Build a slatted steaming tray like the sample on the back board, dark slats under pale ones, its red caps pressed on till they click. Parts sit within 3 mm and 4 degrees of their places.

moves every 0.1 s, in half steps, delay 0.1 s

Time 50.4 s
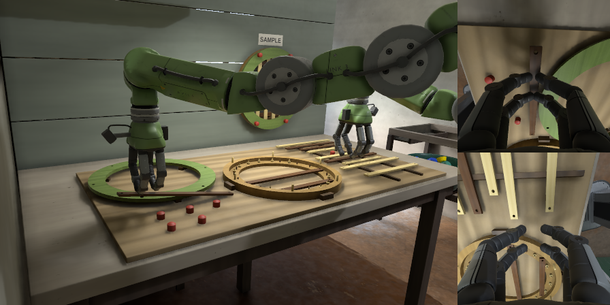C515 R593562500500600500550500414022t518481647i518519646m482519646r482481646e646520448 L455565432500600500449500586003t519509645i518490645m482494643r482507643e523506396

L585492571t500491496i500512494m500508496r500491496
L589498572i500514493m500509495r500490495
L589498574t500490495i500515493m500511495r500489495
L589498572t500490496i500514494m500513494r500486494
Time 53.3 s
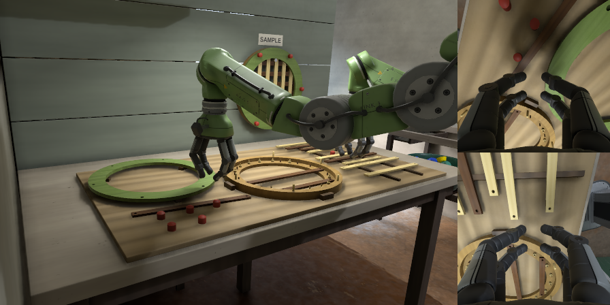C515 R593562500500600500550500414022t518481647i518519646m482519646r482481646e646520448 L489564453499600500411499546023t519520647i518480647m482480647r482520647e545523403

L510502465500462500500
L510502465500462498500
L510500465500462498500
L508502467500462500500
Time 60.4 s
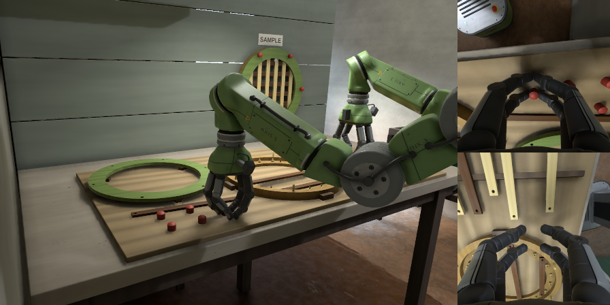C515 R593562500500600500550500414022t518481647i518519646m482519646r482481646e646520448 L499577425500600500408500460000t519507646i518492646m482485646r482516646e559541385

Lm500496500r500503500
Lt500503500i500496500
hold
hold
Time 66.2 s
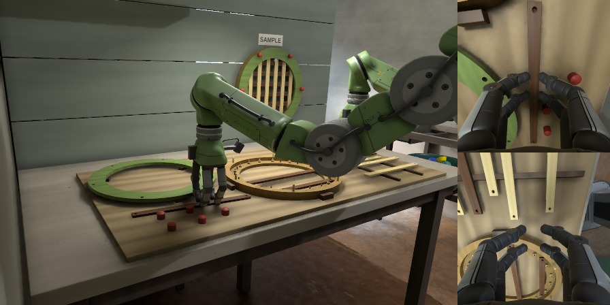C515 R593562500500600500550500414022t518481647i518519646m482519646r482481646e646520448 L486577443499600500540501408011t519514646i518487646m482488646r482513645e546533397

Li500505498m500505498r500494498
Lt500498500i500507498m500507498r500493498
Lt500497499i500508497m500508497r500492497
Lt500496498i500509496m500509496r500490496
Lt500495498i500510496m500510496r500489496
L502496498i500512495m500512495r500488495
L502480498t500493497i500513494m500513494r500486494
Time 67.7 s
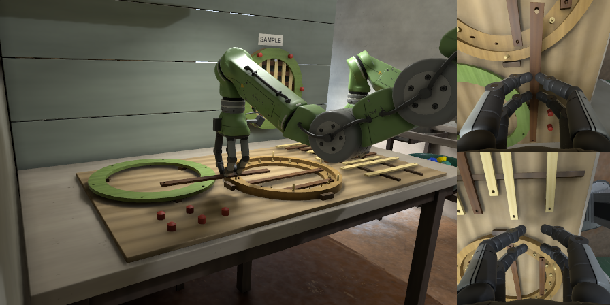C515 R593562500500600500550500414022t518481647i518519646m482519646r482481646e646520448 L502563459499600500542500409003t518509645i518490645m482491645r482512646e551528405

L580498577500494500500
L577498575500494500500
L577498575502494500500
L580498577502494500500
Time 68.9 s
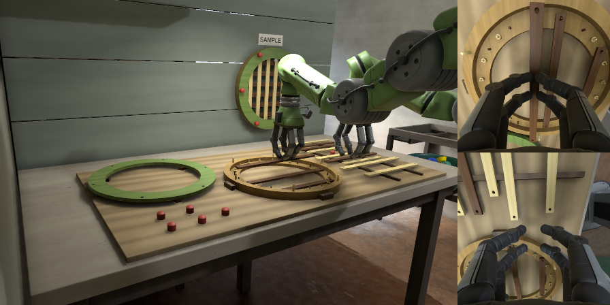C515 R593562501500600500550500414022t518481647i518519646m482519646r482481646e646520448 L545566504500600499551500414003t518509645i518490645m482491645r482512645e569515431

L500520498
hold
hold
L500498496
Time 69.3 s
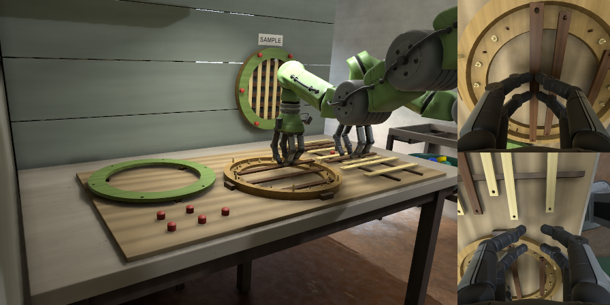C515 R593562501500600500550500414022t518481647i518519646m482519646r482481646e646520448 L545570504500600500551500414003t518509645i518490645m482491645r482512645e569516431

hold
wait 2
L497498494
hold
hold
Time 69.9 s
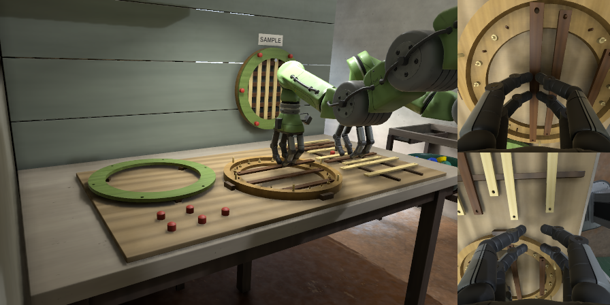C515 R593562501500600500550500414022t518481647i518519646m482519646r482481646e646520448 L544570504500600500551500414003t518509645i518490645m482491645r482512646e569517431

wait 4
L500502498
L500506500500500502500
L500506500
L500504498
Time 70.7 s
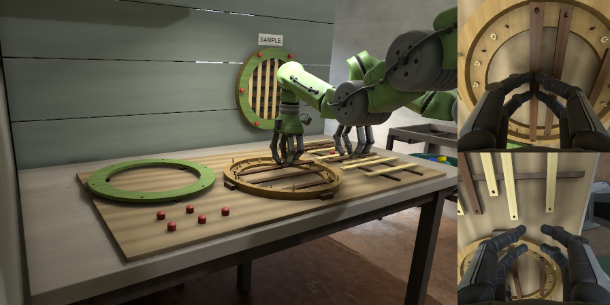C515 R593562501500600500550500414022t518481647i518519646m482519646r482481646e646520448 L544571504499600500551500414003t518509645i518490645m482491645r482512645e569516431

L500506496
L502508496
L502510496
L500508498
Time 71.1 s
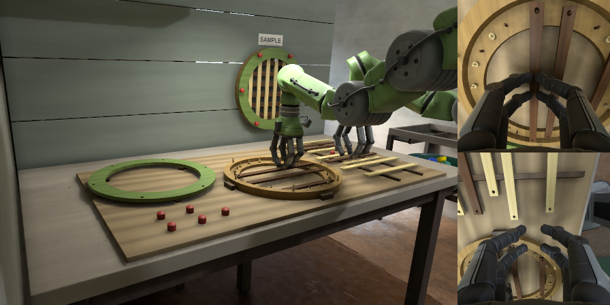C515 R593562501500600500550500414022t518481647i518519646m482519646r482481646e646520448 L544572504499600500551501414003t518509645i518490645m482491645r482512645e569517430

L500504498
hold
hold
hold
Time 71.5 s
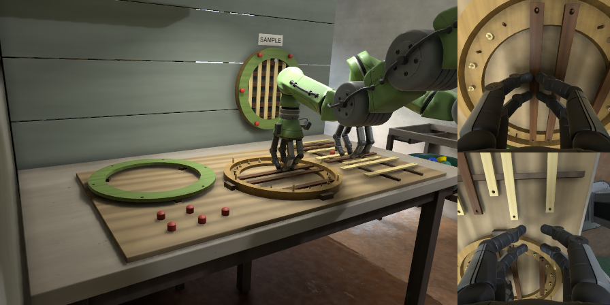C515 R593562501500600500550500414022t518481647i518519646m482519646r482481646e646520448 L544574504499600500551501414003t518509645i518490645m482491645r482512646e569517430

L500498496
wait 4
Lt500490496i500516493m500516492r500482492
Lt500498498i500506497m500506496r500492496
Lt500507501i500494501m500494500r500503500
Lt500510502i500490502m500490502r500507501
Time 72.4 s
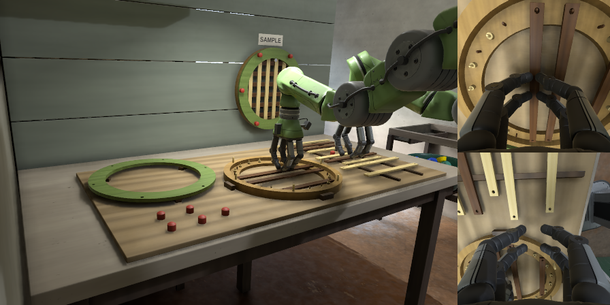C515 R593562501500600500550500414022t518481647i518519646m482519646r482481646e646520448 L544574504499600500551501414003t518510645i518491645m482490645r482512645e569517430

Lt500510502i500488502m500489502r500508501
Lt500505501i500493501m500493501r500506501
Li500498500m500498500
hold
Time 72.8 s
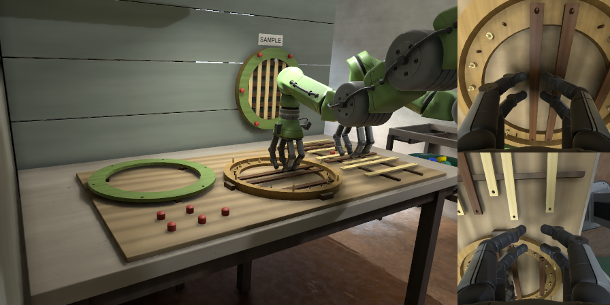C515 R593562501500600500550500414022t518481647i518519646m482519646r482481646e646520448 L544574504499600500551501414023t518520647i518480647m482480646r482519646e569517430

L502486498
L502462498
L500444496
L500438496
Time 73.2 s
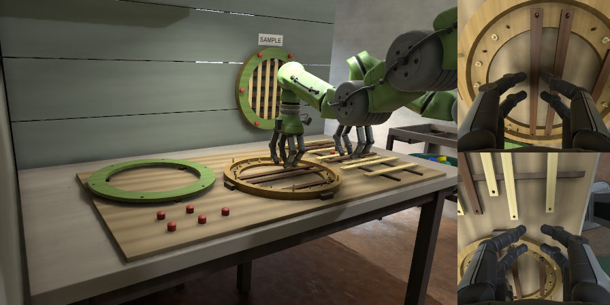C515 R593562501500600500550500414022t518481647i518519646m482519646r482481646e646520448 L544569504499600500551501414023t518520647i518480646m482481646r482520646e569516431

L500452496
hold
L500494496
hold
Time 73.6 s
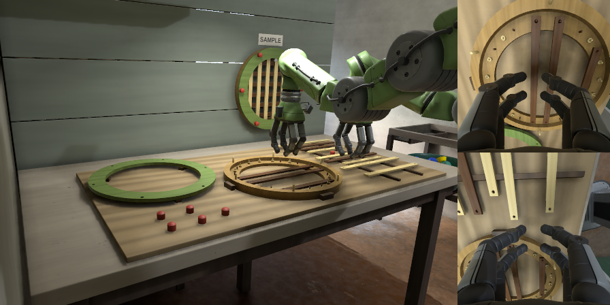C515 R593562501500600500550500414022t518481647i518519646m482519646r482481646e646520448 L544561504499600500551501414023t518520647i518480646m482481646r482520646e569514432

L502498498
hold
hold
L500498496 B499497506
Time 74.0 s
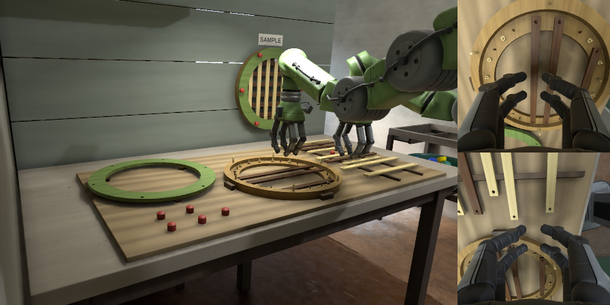C515 R593562501500600500550500414022t518481647i518519646m482519646r482481646e646520448 L544561504499600500551501414023t518520647i518480646m482481646r482520646e569514432

B498493518
B497487531
B496482542
B495478553
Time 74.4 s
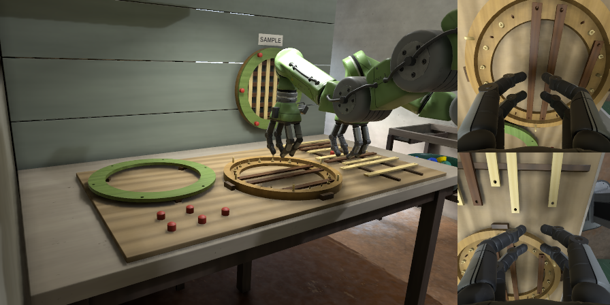C515 R589562499500600500556500417022t518481647i518519646m482519646r482481646e645520449 L540561499499600500556501417023t518520647i518480646m482481646r482520646e569514430

B495475562
B495471570
B494469574
B494468577
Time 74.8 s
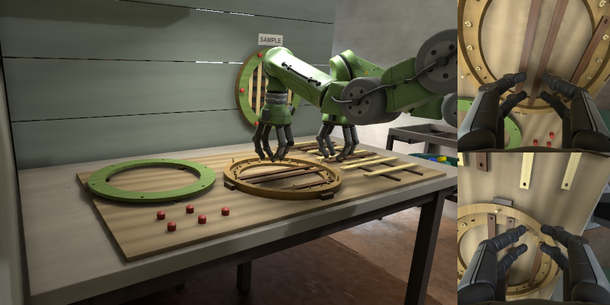C515 R578562494500600500570500429022t518481647i518519646m482519646r482481646e642520456 L529561485499600500571501429023t518520647i518480646m482481646r482520646e571514423

B494467579
B494468577
B494470574
B494472568
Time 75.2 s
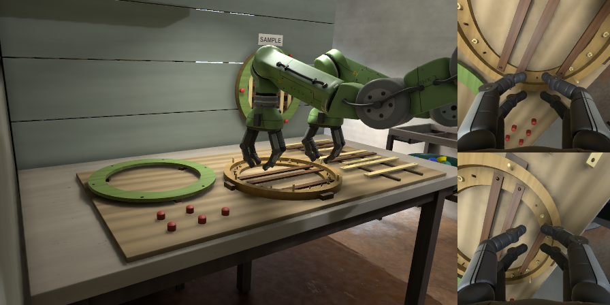C515 R565562486500600500585500447022t518481647i518519646m482519646r482481646e637520463 L520561466499600500585501447023t518520647i518480646m482481646r482520646e575514414

B495475561
B496479552
B497483541
B497488529
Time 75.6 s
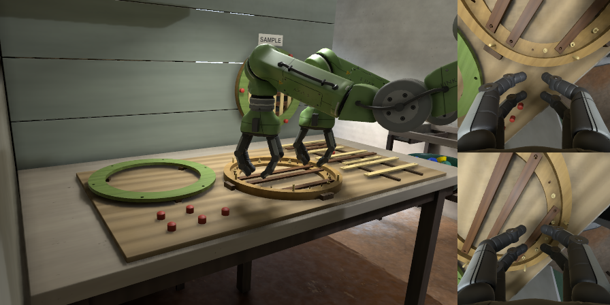C515 R557562477500600500593500462022t518481647i518519646m482519646r482481646e632520467 L516561450499600499593501463023t518520647i518480646m482481646r482520646e579514408

B498493516
hold
hold
hold
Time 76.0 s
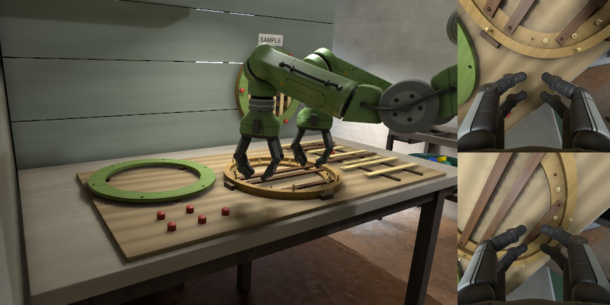C515 R556562475500600500594500466022t518481647i518519646m482519646r482481646e630520469 L516561446499600499594501466023t518520647i518480646m482481646r482520646e581514406

hold
hold
hold
hold
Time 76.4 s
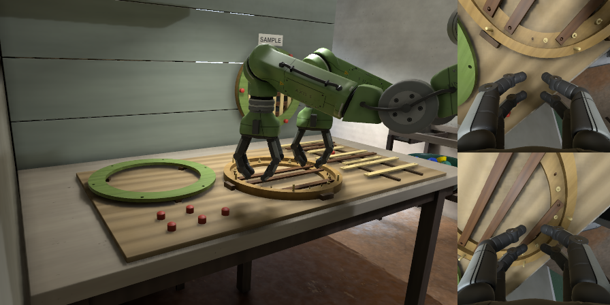C515 R556562475500600500594500466022t518481647i518519646m482519646r482481646e630520469 L516561446499600499594501466023t518520647i518480646m482481646r482520646e581514406

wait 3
R502498498
R502498496
hold
hold
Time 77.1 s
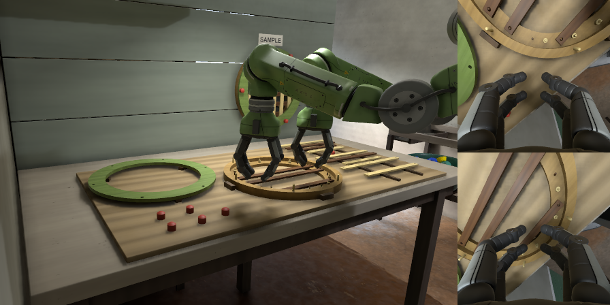C515 R556562475500600500594500466022t518481647i518519646m482519646r482481646e630520469 L516561446499600499594501466023t518520647i518480646m482481646r482520646e581514406

R502498498
hold
R502498500
R508498515500504500500
R514500535500510500500 L502498496
R523500562500516500500
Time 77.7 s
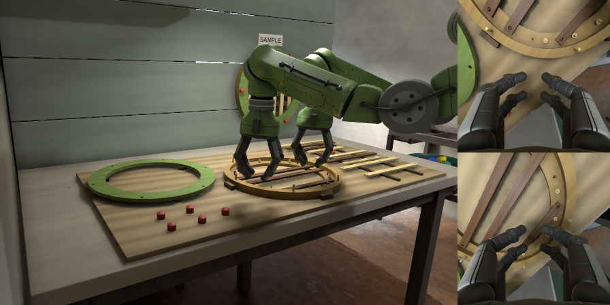C515 R556562477500600500593500464022t518481647i518519646m482519646r482481646e630520469 L516561446499600499594501466023t518520647i518480646m482481646r482520646e581514407

R534502587500518500500e512510517 L504498496
R544502598500520500500e514510518 L503498494
R550504599502522500500 L501498492
R554502598502522500500 L501498492
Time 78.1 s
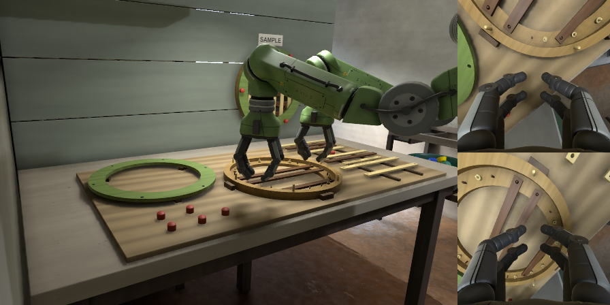C515 R564562496500600499587500451022t518481647i518519646m482519646r482481646e634522472 L516561445499600499594501466023t518520647i518480646m482481646r482520646e581515406

R558504596502520500500 L503500490
R563504591502520500500 L501498488
R569504587502522500500 L501496488
R574504584502522498500 L500496486
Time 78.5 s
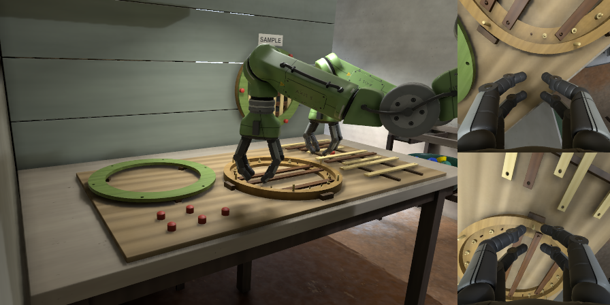C515 R576563516499600499579500438022t518481647i518519646m482519646r482481646e638522475 L516561444499600499594501466023t518520647i518480646m482481646r482520646e581516405

R578504581502522498500 L500498486
R582504577502520498500 L500498486502500498500
R587504572502520500500e512510513 L501500488e496496496
R591502568502522500500e514512512 L501500488
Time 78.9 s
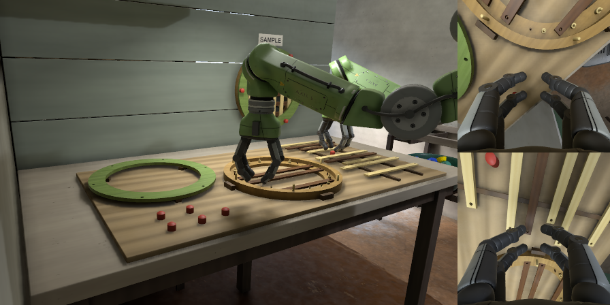C515 R592565534500600499568500427022t518481647i518519646m482519646r482481646e641522478 L515561441500600500594500466023t518520647i518480646m482481646r482520646e581517404

R592502564502522498500 L503498490
R591500556502520498500 L503496492
R588502546502520498500 L501498492
R564508533502516498500
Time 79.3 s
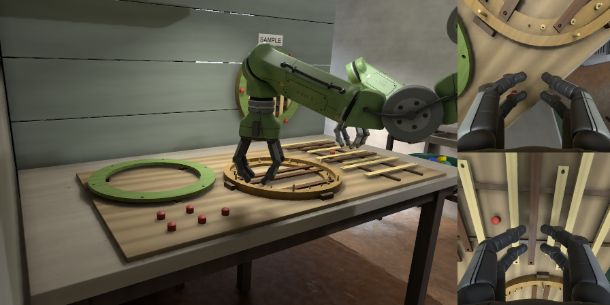C515 R611565547499600500556500417022t518481647i518519646m482519646r482481646e644524480 L515561440500600500594500466023t518520647i518480646m482481646r482520646e581517403

R538518518500510500500 L501498494
R517522506
R506522499 L502498496
R500512498
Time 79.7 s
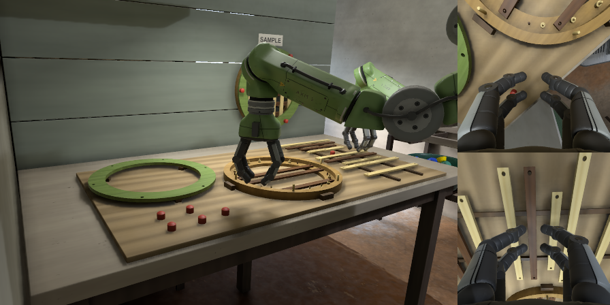C515 R618569551499600499550500414022t518481647i518519646m482519646r482481646e646525482 L515561439500600500594500466023t518520647i518480646m482481646r482520646e581517402

hold
R502498498
hold
hold
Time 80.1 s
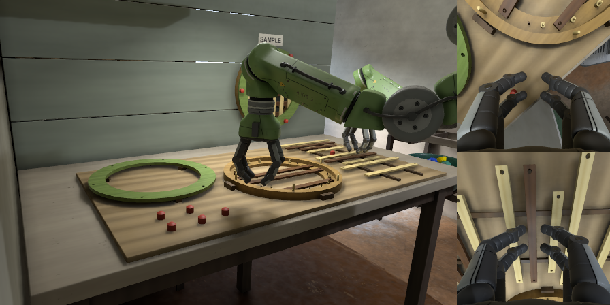C515 R618571551500600500550500414022t518481647i518519646m482519646r482481646e646526481 L515561439500600500594500466023t518520647i518480646m482481646r482520646e581517402

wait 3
R500512500
R500524502502500500500
R500524502
R500516500
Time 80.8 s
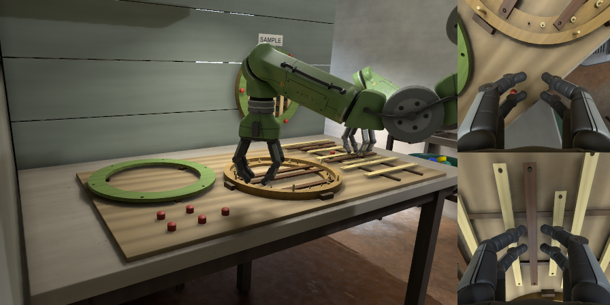C515 R618573551500600500550500414022t518481647i518519646m482519646r482481646e646528481 L515561439500600500594500466023t518520647i518480646m482481646r482520646e581517402

R502510498
R502504496500500500500
R502500498
hold
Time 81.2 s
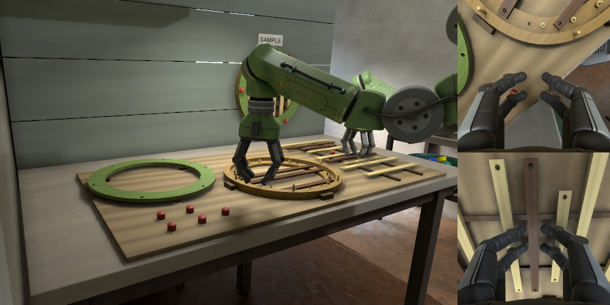C515 R618576552500600500550500414022t518481647i518519646m482519646r482481646e646530481 L515561439500600500594500466023t518520647i518480646m482481646r482520646e581517402

hold
Rt500503500i500498500m500498500r500502500
Rt500505500i500496500m500496500r500504500
Rt500505500i500496500
Rt500505500i500496500m500496500r500504500
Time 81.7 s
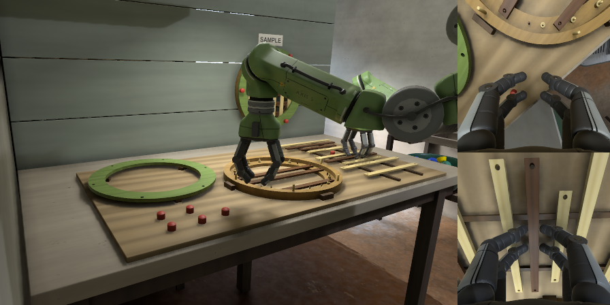C515 R618576552500600500550500414017t518484647i518517646m482517646r482483646e646530481 L515561439500600500594500466023t518520647i518480646m482481646r482520646e581517402

Rt500499500i500501500m500501500r500504500
Rt500504498i500495498m500495498r500504498
Rt500510495i500485494m500486494r500513494
Rt500516493i500477490m500477490r500521490
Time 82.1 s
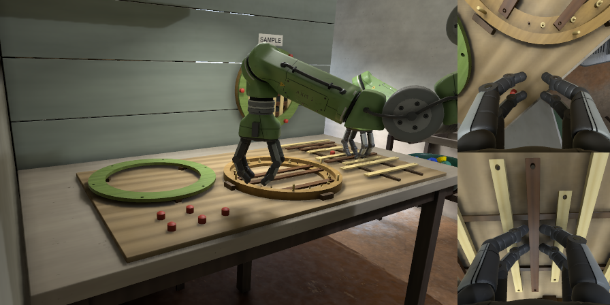C515 R618576552500600500550500414015t518485646i518516646m482516646r482485646e646530481 L515561439500600500594500466023t518520647i518480646m482481646r482520646e581517402

R502496498t500517493i500476489m500476489r500523490
R502482498r500522490
R500466496
R493454493
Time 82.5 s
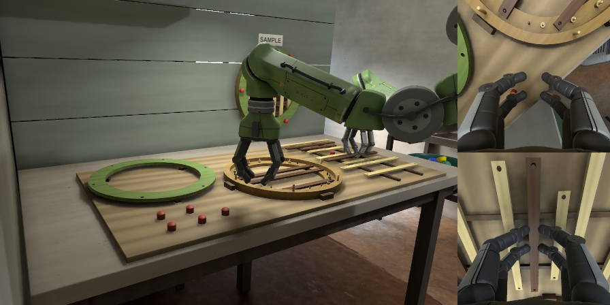C515 R618574552500600500550500414012t518487646i518515646m482514646r482486646e646529481 L515561439500600500594500466023t518520647i518480646m482481646r482520646e581517402

R482450486
R456462471
R432482456
R419494443
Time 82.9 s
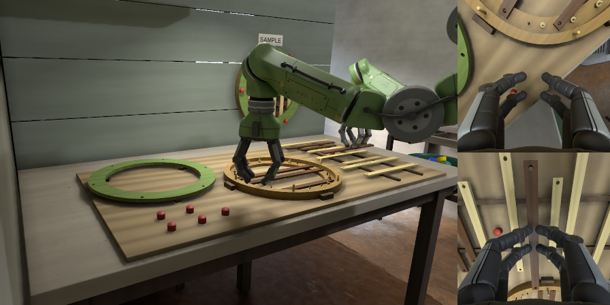C515 R611566547500600500550500414003t518491645i518511645m482511645r482489645e645525481 L515561439500600500594500466023t518520647i518480646m482481646r482520646e581517402

R412498436
R413498432
R415498429
R419498425
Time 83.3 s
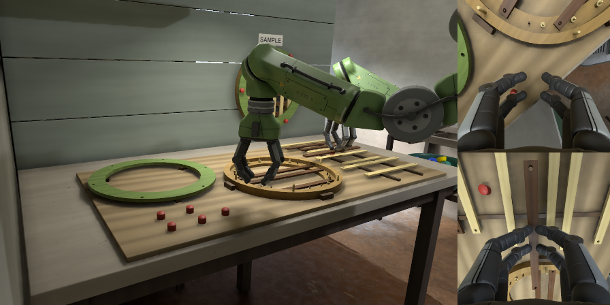C515 R590566532501600501550500414003t518491645i518511645m482511645r482489645e641526478 L515561439500600500594500466023t518520647i518480646m482481646r482520646e581517402

R420498423e481500492
R422498419498498502500e481492490
R426498416e477494491
R431498413e475500491
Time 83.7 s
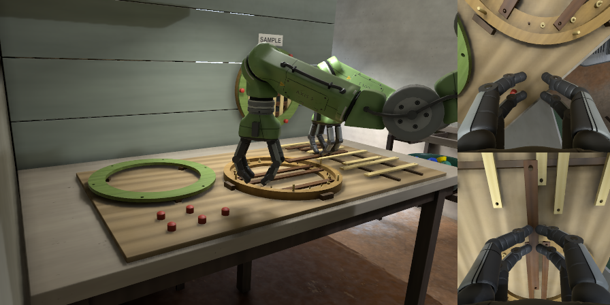C515 R576566517501600501551500414003t518491645i518511645m482511645r482489645e638525476 L515561439500600500594500466023t518520647i518480646m482481646r482520646e581517402

R433498411e473496491
R435498407e469496490
R441498406e464500488
R447498412e466502488
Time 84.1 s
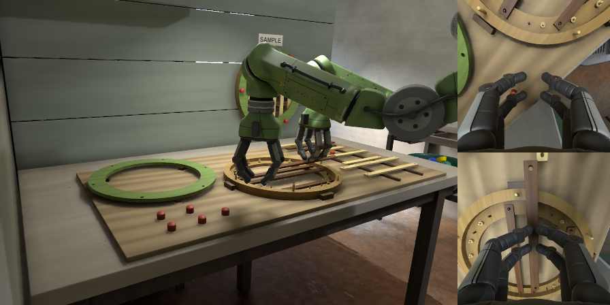C515 R562566498501600501551500414003t518491645i518510645m482511645r482489645e632524474 L515561439500600500594500466023t518520647i518480646m482481646r482520646e581517402

R454500421
R471510445
R487522471
R497528490
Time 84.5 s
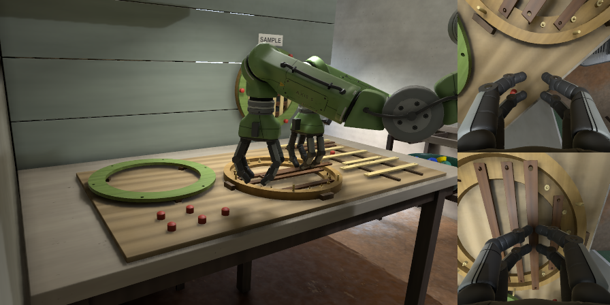C515 R553567484500600501551500414003t518491645i518510645m482511645r482489645e627525471 L515561439500600500594500466023t518520647i518480646m482481646r482520646e581517402

R502526498
R502516500
hold
R502498498
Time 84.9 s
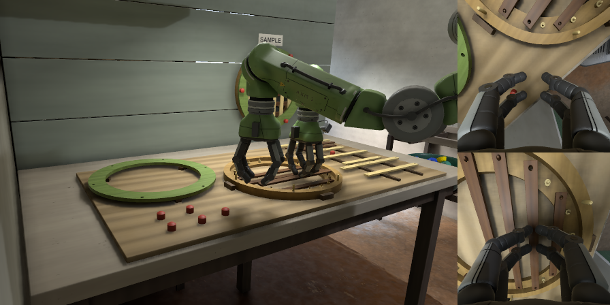C515 R553572483500600500551500414003t518491645i518510645m482511645r482489645e627529471 L515561439500600500594500466023t518520647i518480646m482481646r482520646e581517402

hold
hold
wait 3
R504500500502500500500
R504502500502502500500
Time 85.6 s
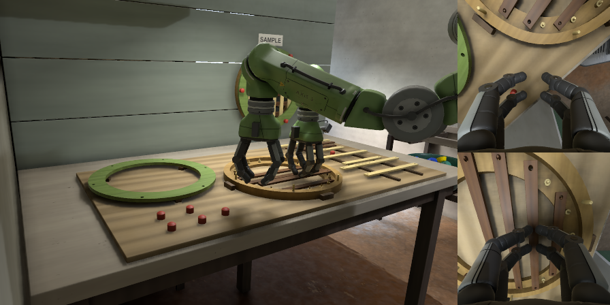C515 R553572483500600500551500414003t518491645i518510645m482511645r482489645e627529471 L515561439500600500594500466023t518520647i518480646m482481646r482520646e581517402

R504504498
R502506498
R502508500
R502510500
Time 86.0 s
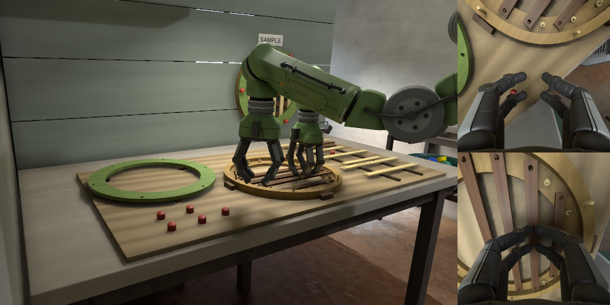C515 R553573483500600501550501414003t518491645i518510645m482511645r482489645e627529471 L515561439500600500594500466023t518520647i518480646m482481646r482520646e581517402

R502510500
R504508500
R504508500
hold
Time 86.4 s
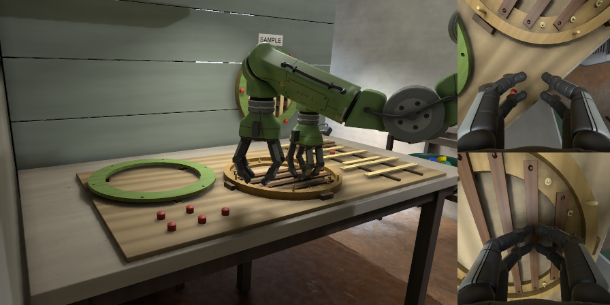C515 R553574483500600501550501414003t518491645i518510644m482510645r482488645e628530471 L515561439500600500594500466023t518520647i518480646m482481646r482520646e581517402

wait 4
R502498500
R502490500
R502482500
R504480500
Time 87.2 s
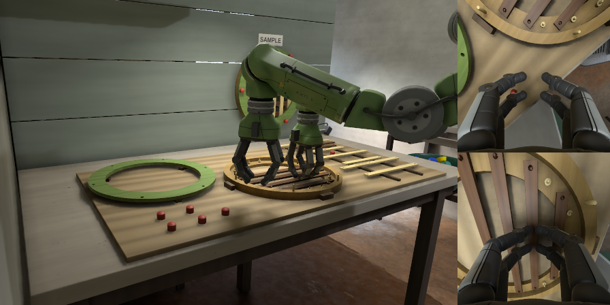C515 R553574483500600501550500414003t518491645i518510644m482510645r482488645e627530471 L515561439500600500594500466023t518520647i518480646m482481646r482520646e581517402

R504486498
R502494498
hold
hold
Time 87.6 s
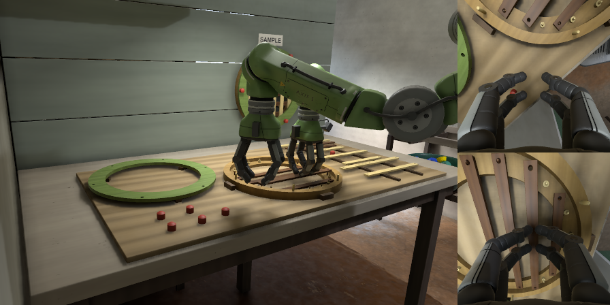C515 R553571483500600501550501414003t518491645i518510644m482510645r482488645e627529471 L515561439500600500594500466023t518520647i518480646m482481646r482520646e581517402

hold
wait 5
R502496498
R502496496
R502500496
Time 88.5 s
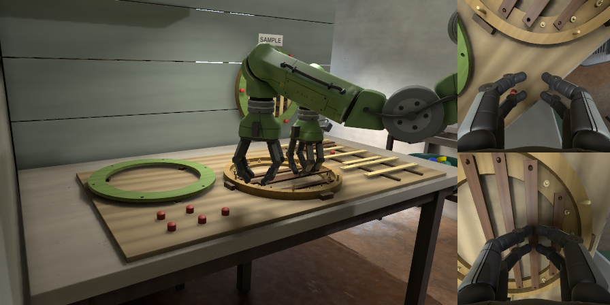C515 R553571483500600501550501414003t518491645i518510644m482510645r482488645e627529471 L515561439500600500594500466023t518520647i518480646m482481646r482520646e581517402

R502504498
R502506498
R502508498
R502510498
